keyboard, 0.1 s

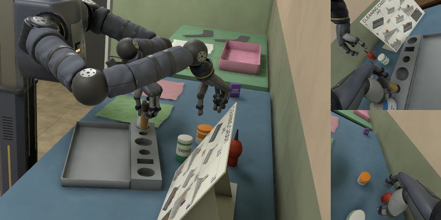R 184 499 1282, 0 100 0, 79 0 61, 55, tips 15 11 124, 24 82 125, 6 82 125, -10 40 66, -21 40 59. L -15 563 1351, -1 100 0, -82 0 58, 18, tips 16 -29 124, 24 -62 125, 7 -62 125, -10 -43 56, -22 -42 50. Base. Camera 669, 3 37 93, 100 -9 0

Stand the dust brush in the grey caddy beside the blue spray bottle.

L> f2 l1 x15
